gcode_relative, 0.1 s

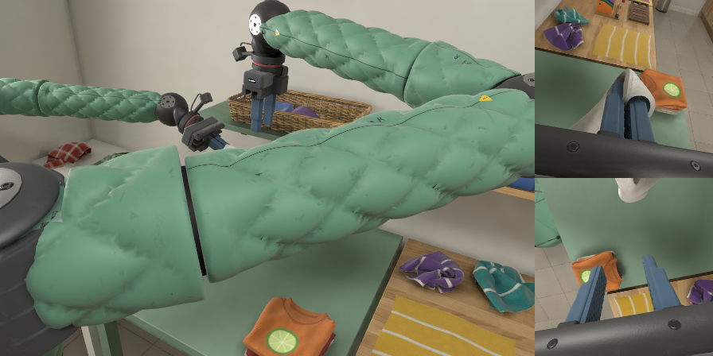R 692 -125 1259, 1 8 -100, 100 -1 1, 40. L 723 -21 1144, 0 -92 -40, -100 0 0, 3. Base. Camera -31 -546 1558, 77 43 -46, 50 -87 3

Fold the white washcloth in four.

T1 G91 G1 X0.2 Y-11.9 Z-4.0 A1.5 B0.0 C0.0 S40.2
T2 G91 G1 X0.5 Y4.2 Z2.5 A3.1 B0.2 C0.1 S0.3
